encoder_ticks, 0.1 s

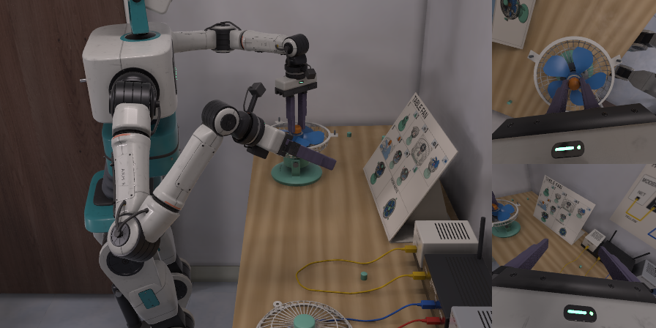R joints -9 47 38 140 -108 81 -4, 432 -326 325, 77 31 -55, 42 -90 8, 128. L joints 79 36 -79 90 -98 94 -10, 505 179 173, 0 -1 -100, -89 -46 1, 29. Torso joints 390. Base. Camera 166 -1497 917, 9 89 -45, 99 -13 -5
1951,2582,2485,3642,821,2965,2007,128,2951,2460,1149,3073,933,3119,1933,29,390,0,0,2048

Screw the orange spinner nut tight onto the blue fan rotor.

1951,2582,2486,3643,821,2965,2008,128,2959,2463,1137,3076,936,3115,1612,18,390,0,0,2048
